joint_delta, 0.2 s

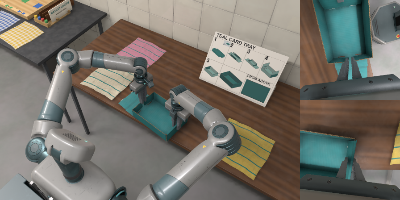R joints 114 23 -115 97 -70 72 -106, 612 -93 46, 0 1 -100, -13 -99 -1, 19. L joints 112 28 -111 92 109 -79 -39, 643 148 67, 0 0 -100, -99 14 0, 11. Torso joints 508. Base. Camera -120 -497 1257, 51 39 -77, 58 -82 -4

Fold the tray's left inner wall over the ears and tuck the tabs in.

R501498498497502508497491 L496500498501498503500502 B500500500
